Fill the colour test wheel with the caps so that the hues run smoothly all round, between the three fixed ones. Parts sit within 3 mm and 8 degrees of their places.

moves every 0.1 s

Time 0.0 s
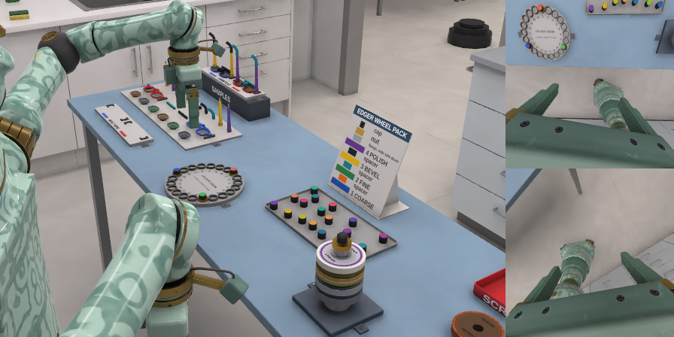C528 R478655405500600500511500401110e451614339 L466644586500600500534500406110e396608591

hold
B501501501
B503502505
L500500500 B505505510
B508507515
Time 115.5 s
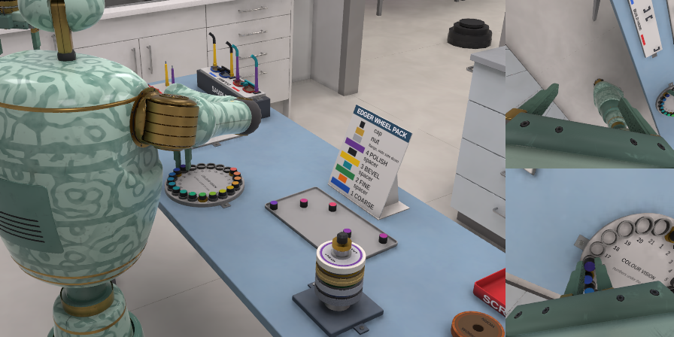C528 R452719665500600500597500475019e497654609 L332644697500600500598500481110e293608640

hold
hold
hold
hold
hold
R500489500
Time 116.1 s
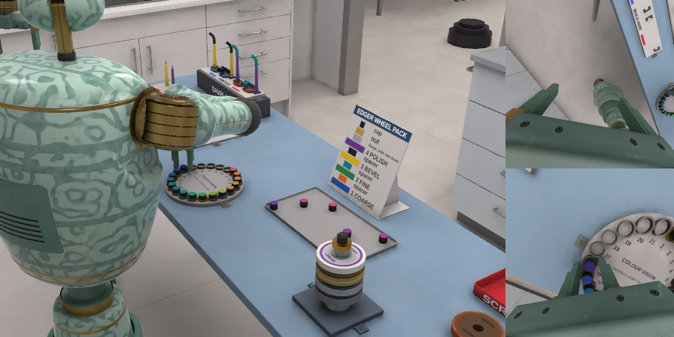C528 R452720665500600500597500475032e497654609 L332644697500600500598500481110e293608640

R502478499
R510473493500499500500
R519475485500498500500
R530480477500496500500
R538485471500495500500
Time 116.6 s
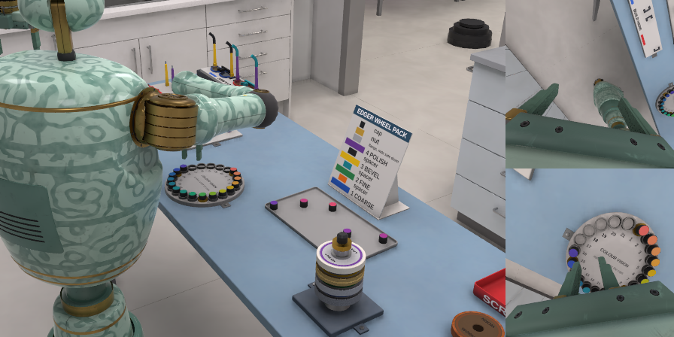C528 R461708658500600501598500479032e507647605 L332644697500600500598500481110e293608640

R543491469500495500500
R544496468499495500500e537500464
R543499467499495500500
R543500466499495500500
R543500467499495500500
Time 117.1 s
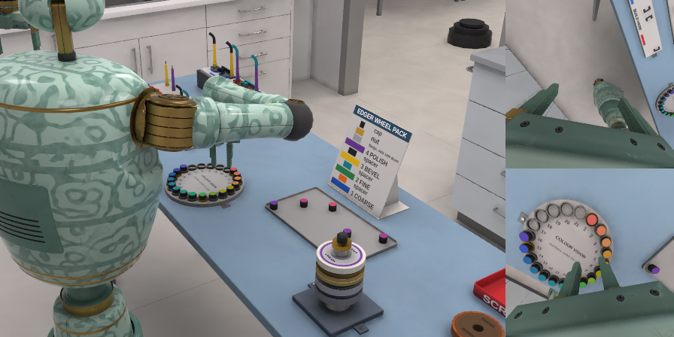C528 R483706642500600501599500488032e526646586 L332644697500600500598500481110e293608640

R544501467499495500500
R544502467499494500500
R543504467500494500500
R542508468500495500500
R541512469499495500500
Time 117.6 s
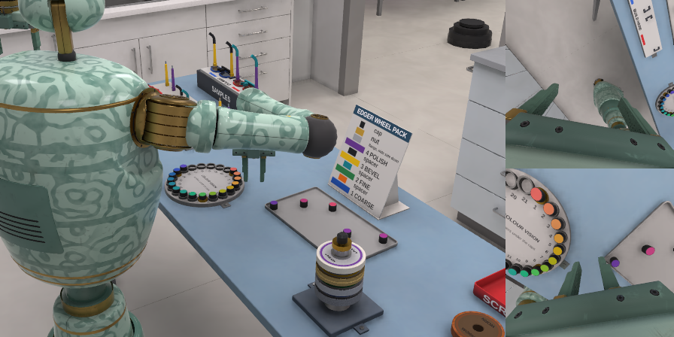C528 R506708625500600501600500497032e537645562 L332644697500600500598500481110e293608640

R535515474499495500500
R528517479500496499500
R519514486500497499500
R512510491
R506505496500499500500
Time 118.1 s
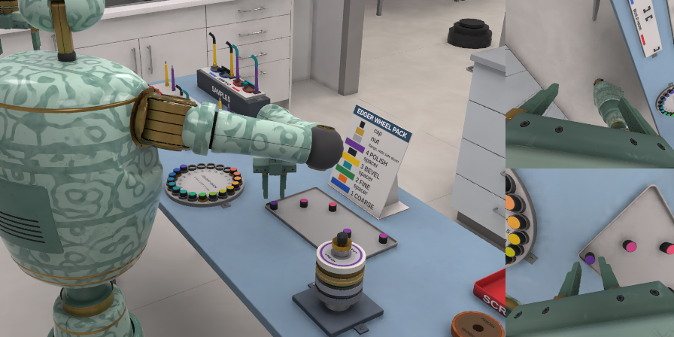C528 R517715617500600500600500503032e539645549 L332644697500600500598500481110e293608640

hold
hold
hold
R499506500
R498512500
R499514499
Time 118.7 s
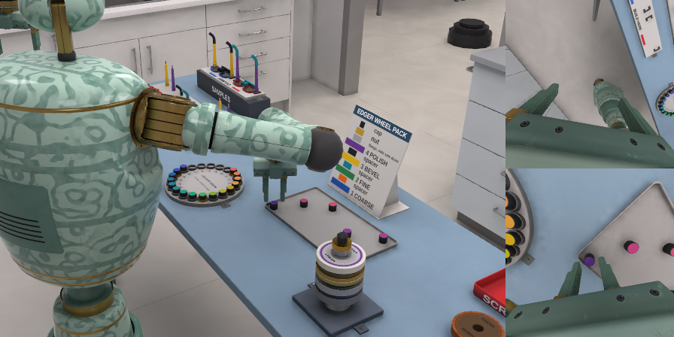C528 R517718617500600500600500504032e538646549 L332644697500600500598500481110e293608640

R500511499
R500506499
hold
hold
R500500500500500500468
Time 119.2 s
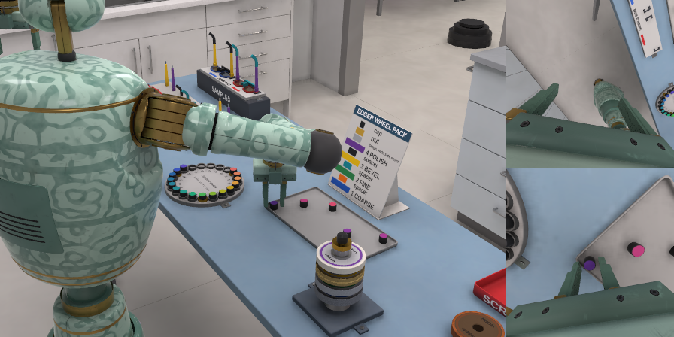C528 R517721617500600500600500504032e538648550 L332644697500600500598500481110e293608640

hold
hold
hold
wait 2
R500490500
R499480501
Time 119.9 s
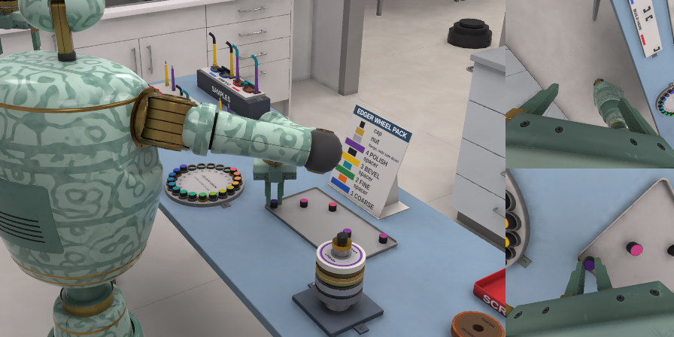C528 R517719617500600500600500504019e538647549 L332644697500600500598500481110e293608640

R492473506500503500500
R484472513500506500500
R474476523500508500500
R467482530500510500500
R462489533499511500500
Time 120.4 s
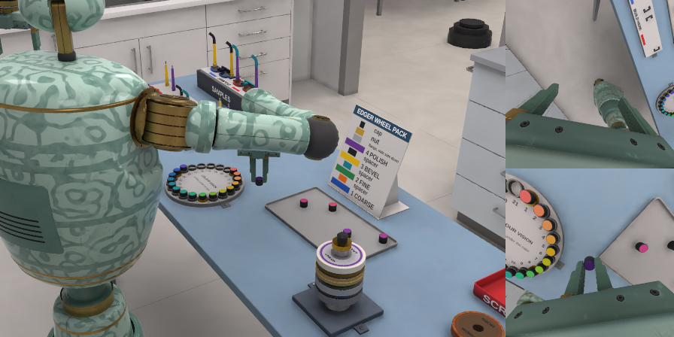C528 R505707627500600500600500490019e537644560 L332644697500600500598500481110e293608640

R461494533500511500500
R461497534500510500500
R461498534501510500500
R461500534501511501500
R461500534501511501500
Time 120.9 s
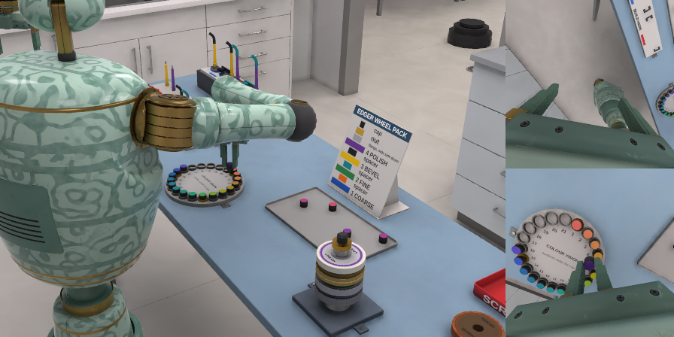C528 R485706645500600500596500471019e528645584 L332644697500600500598500481110e293608640

R461501534500511500500
R461502534501511500500
R461505534501511500500
R462509532501510500500
R467511528501510500500
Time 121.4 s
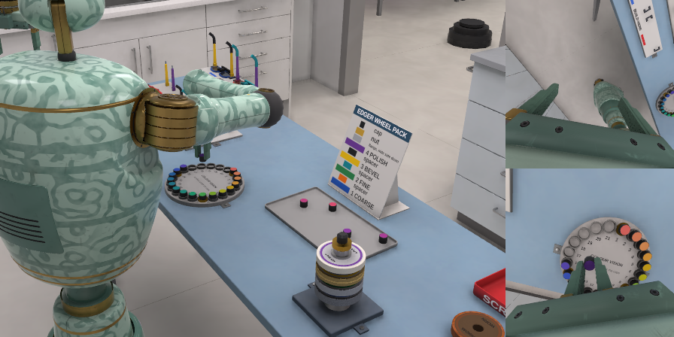C528 R465709663500600499588499453019e510646604 L332644697500600500598500481110e293608640

R473512523501509500500
R481511516501507500500
R489508510501505500500
R496505505
R499502501
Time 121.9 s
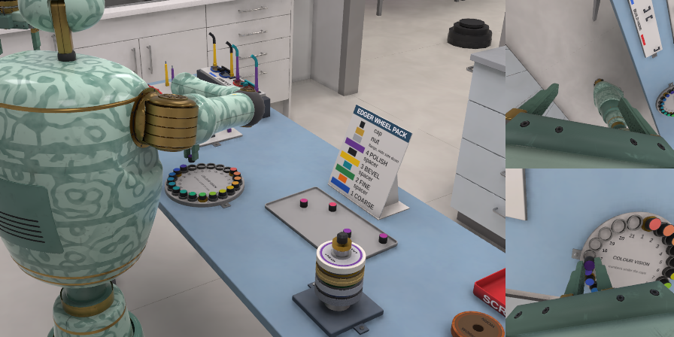C528 R458713669501600500583500445019e499648610 L332644697500600500598500481110e293608640

hold
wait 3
R500504500
R500509500
R500511499
R500510499
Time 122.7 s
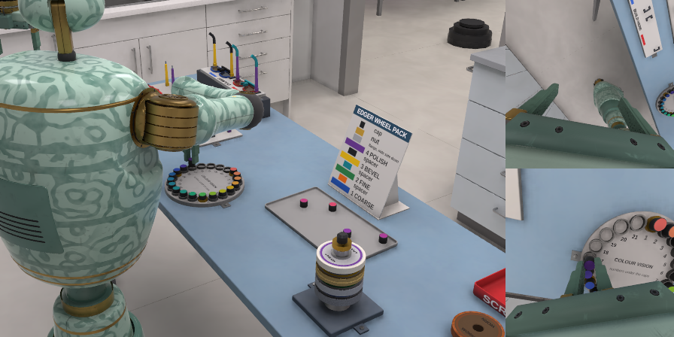C528 R458716669500600500583500445019e498650610 L332644697500600500598500481110e293608640

R500509500
R500508500
hold
hold
R500501499500500501513
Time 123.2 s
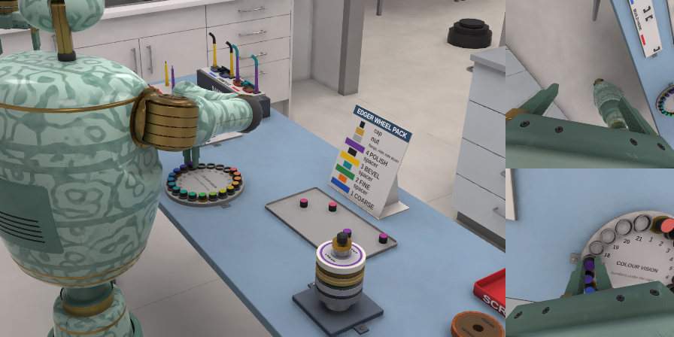C528 R458719669500600500583500445019e497652610 L332644697500600500598500481110e293608640

hold
R500500500500500500500
hold
hold
hold
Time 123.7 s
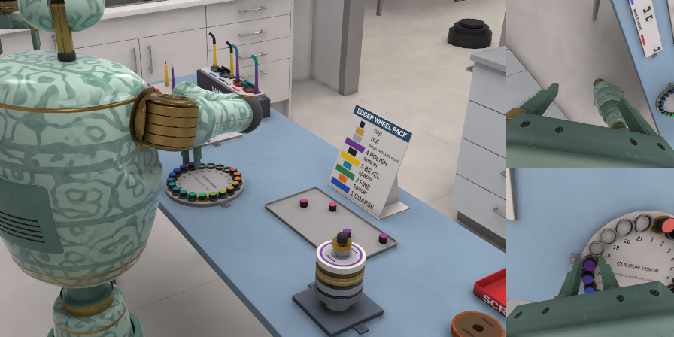C528 R457719669500600500583500445032e497652610 L332644697500600500598500481110e293608640

R500489499
R502479498
R510473491
R521474482
R533479473500499500500
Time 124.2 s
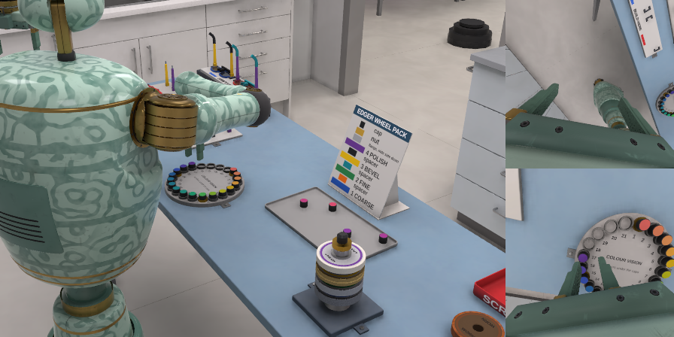C528 R461710666500600501584500445032e505647607 L332644697500600500598500481110e293608640

R540486467499498500500e541494469
R544493464499498500500
R545497463
R545499462499499500500
R544500462499498500500
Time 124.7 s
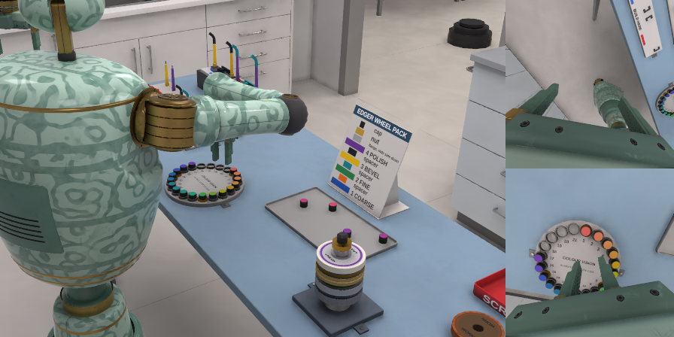C528 R483706648500600501585500447032e525644588 L332644697500600500598500481110e293608640

R544500462
R545500462499499500500
R545500463499498500500
R545500463
R544500463500498500500
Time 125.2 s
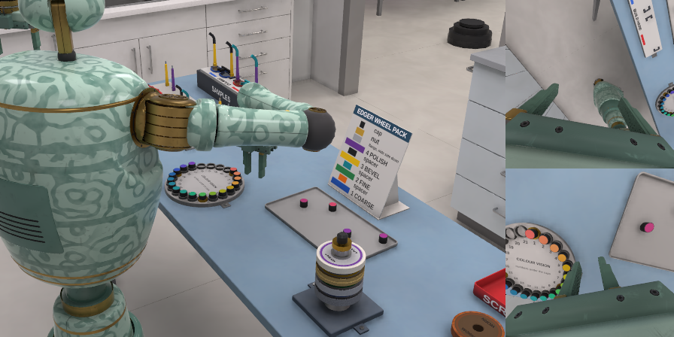C528 R507706629500600500587500450032e537642563 L332644697500600500598500481110e293608640

R544500463
R544500463499499499500
R544500464499499499500
R544500464500498500500
R544500464500498500500
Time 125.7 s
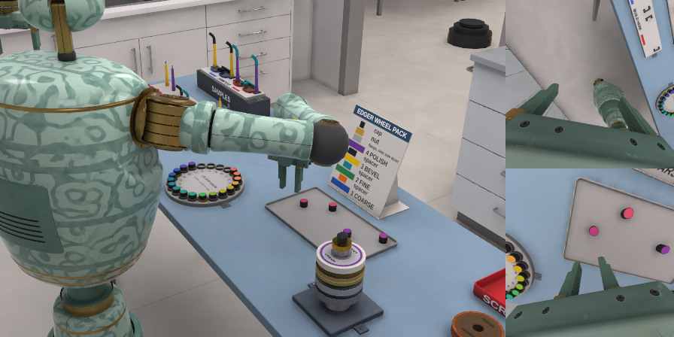C528 R530706610500600501588500452032e540638539 L332644697500600500598500481110e293608640

R544501463
R543503464499499500500
R542508465500499500500
R541512466500498500500
R536516470
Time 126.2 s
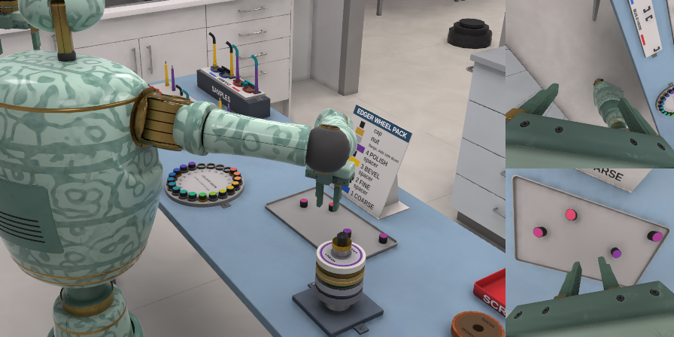C528 R552709591499600500589501455032e538633523 L332644697500600500598500481110e293608640

R529517476500499499500
R520515484500499499500
R512510490
R505505495
hold
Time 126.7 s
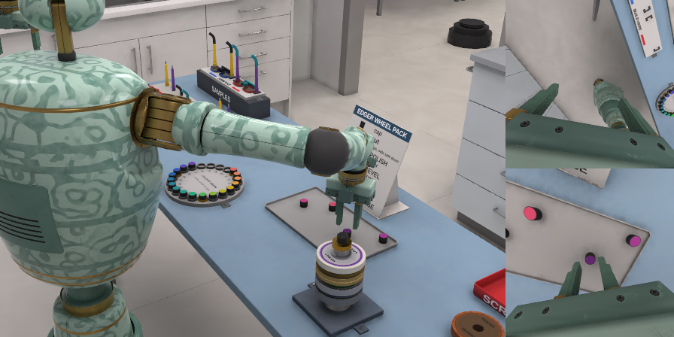C528 R562716583500600500590500456032e537633521 L332644697500600500598500481110e293608640

hold
hold
R500506500
R500512500
R500514500
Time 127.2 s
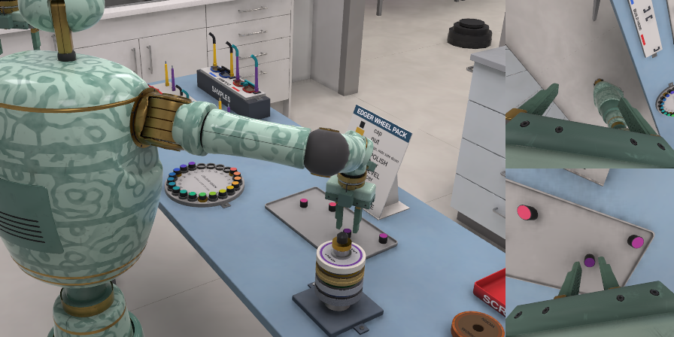C528 R562719583500600500590500456032e537634521 L332644697500600500598500481110e293608640

R500511500
hold
hold
R500500500
R500500500
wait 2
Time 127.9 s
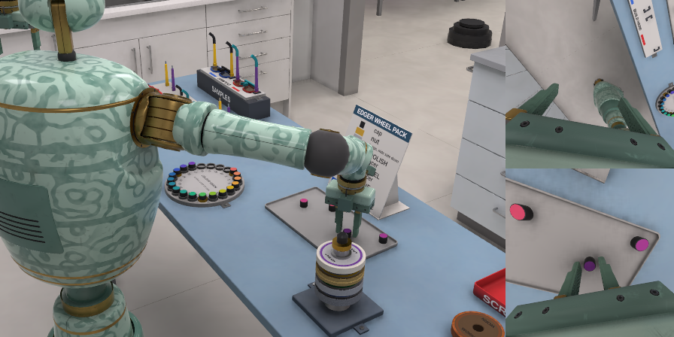C528 R562721583500600500590500456032e538635522 L332644697500600500598500481110e293608640

R500499499500500500468
hold
hold
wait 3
R500490500
R498479501
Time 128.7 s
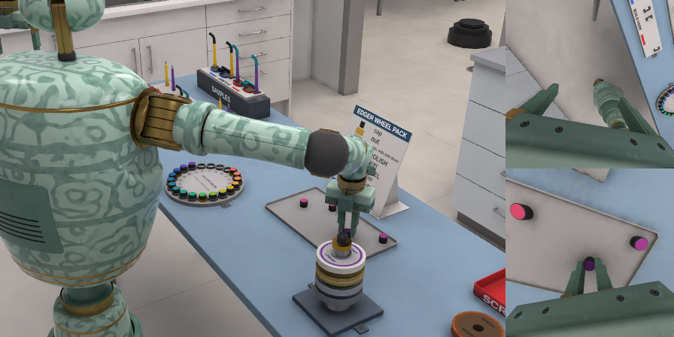C528 R562720583500600500590500456019e537634522 L332644697500600500598500481110e293608640

R491472507500501500500
R482471515500502500500
R473475525500503500500
R465482533500504501500
R460490536499505501500
